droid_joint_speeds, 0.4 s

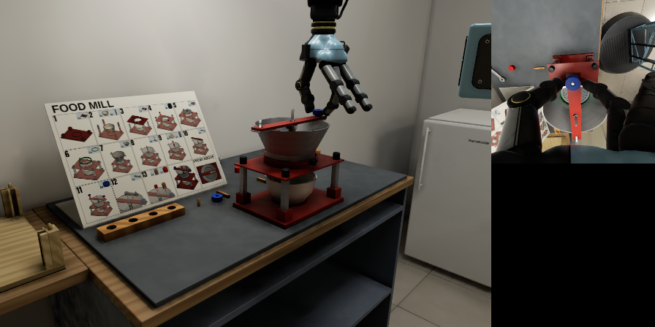R joints -12 35 -43 133 51 30 131, 483 -203 258, 0 -1 -100, -92 40 -1, 35, tips 0 -31 176, 30 124 158, 0 28 178, -30 125 157. Torso joints 687. Base. Camera 175 722 393, 47 -83 -29, -87 -50 0

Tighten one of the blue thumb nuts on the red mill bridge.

[0.37, -0.14, 0.44, 0.00, -0.46, -0.19, -1.49, 0.77, 0.000, 0.000, 0.000, 0.000, 0.000, 0.000, 0.000, 0.000, 0.000, 0.000, 0.000, 0.000, 0.000, 0.000, 0.000, 0.000]
